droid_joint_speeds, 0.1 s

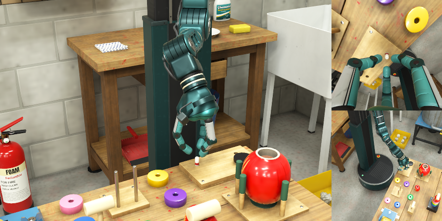R joints 31 17 80 30 -70 131, 489 -187 66, 0 0 -100, -97 -26 0, 24, tips 0 -21 153, 18 10 152, -18 10 152. Torso joints 778. Base. Camera 1359 -576 604, -86 30 -42, 34 94 -2

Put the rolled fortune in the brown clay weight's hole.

[0.00, 0.02, -0.31, 0.06, 0.25, -0.16, 0.83, 0.000, 0.000, 0.000, 0.000, 0.000, 0.000, 0.000, 0.000, 0.000, 0.000, 0.000, 0.000, 0.00]
